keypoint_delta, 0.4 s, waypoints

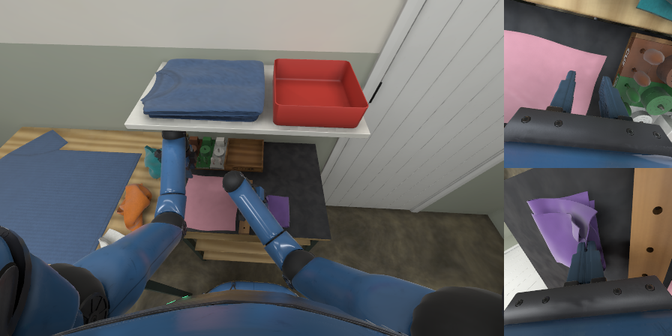R 48 763 355, 48 88 3, -88 48 5, 3. L -267 722 500, 0 100 0, 5 0 100, 38. Head 3 54. Camera 794, 0 81 58, 100 0 0

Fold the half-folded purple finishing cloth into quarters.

R483510496519485507529485506 L500500500500500505500500496 E501500
